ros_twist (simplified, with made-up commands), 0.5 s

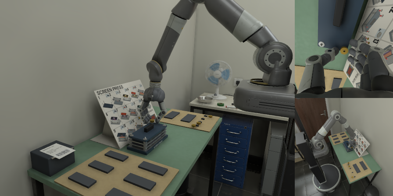R 570 3 96, 5 1 -100, 98 18 5, 30, tips 0 -28 176, 30 25 178, 0 26 178, -30 25 178. Base. Camera 89 968 481, 46 -85 -24, -88 -48 2

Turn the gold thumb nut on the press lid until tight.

twist: {linear: {x: 0.000, y: 0.000, z: 0.000}, angular: {x: 0.00, y: 0.00, z: 0.00}}
gripper: {position: 0.005}
thumb: {thumb_x: 0.000, thumb_y: 0.024, thumb_z: 0.000}
index: {index_x: 0.000, index_y: -0.021, index_z: 0.000}
middle: {middle_x: 0.000, middle_y: -0.027, middle_z: -0.002}
ring: {ring_x: 0.000, ring_y: -0.022, ring_z: 0.000}
cmd_vel: {linear: {x: 0.000, y: 0.000}, angular: {z: 0.000}}
